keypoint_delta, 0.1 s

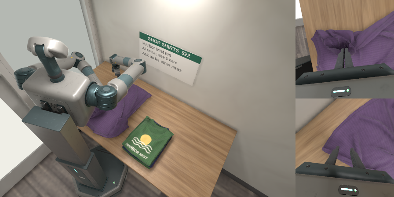R -231 1209 1198, 7 100 3, 22 2 -98, 46. L -359 1224 870, -21 97 15, 57 0 82, 4. Base. Camera 1319, 3 78 63, 100 -4 0

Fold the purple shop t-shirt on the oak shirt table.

R485510515491497505516500514 L495496508496500497501499504 B500500500
